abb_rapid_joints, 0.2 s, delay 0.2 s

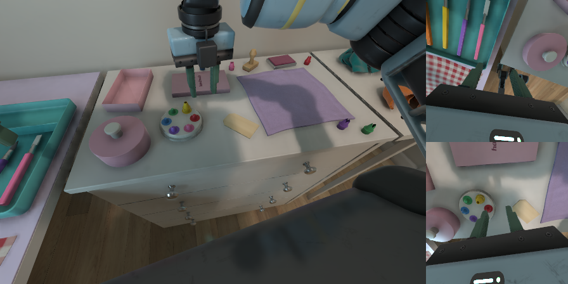R joints 138 26 -83 93 101 -100 69, 533 -97 910, 1 1 -100, -1 -100 -1, 38. L joints 146 54 -81 113 -70 107 -117, 453 260 958, 1 0 -100, 0 -100 0, 60. Torso joints 251. Base. Head -18 55. Camera 229 -22 1139, 55 -18 -82, -31 -95 0
T_ROB_R: MoveAbsJ [137.9,25.7,-83.0,93.1,100.8,-100.3,69.4], vmax, fine, tool0;
T_ROB_R: g_MoveTo 38.2;
T_ROB_L: MoveAbsJ [145.6,54.3,-81.1,113.2,-69.8,107.4,-116.9], vmax, fine, tool0;
T_ROB_L: g_MoveTo 60.1;
Set_torso [250.5];
Set_base [0.0,0.0,0.0];
Set_head [-18.0,55.0];

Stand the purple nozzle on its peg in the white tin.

T_ROB_R: MoveAbsJ [136.9,39.5,-81.0,106.1,101.9,-102.2,68.9], vmax, fine, tool0;
T_ROB_L: MoveAbsJ [145.5,54.3,-81.1,113.2,-69.9,107.4,-116.9], vmax, fine, tool0;
